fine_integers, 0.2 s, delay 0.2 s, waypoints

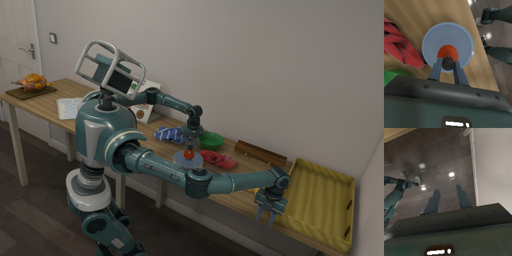R 469 -590 150, -1 0 -100, 44 -90 0, 40. L 475 -2 138, 0 0 -100, -96 26 0, 27. Base. Camera -278 -1100 941, 50 73 -46, 85 -50 13
46927,-59046,15017,-30569,-7156,139,3971,47518,-223,13840,-19064,24951,-13,2730,0,0,0

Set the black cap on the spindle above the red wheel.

46901,-59080,15039,-30559,-7272,-33,3971,47655,-147,12718,-18916,25076,9,88,-15,-21,-3
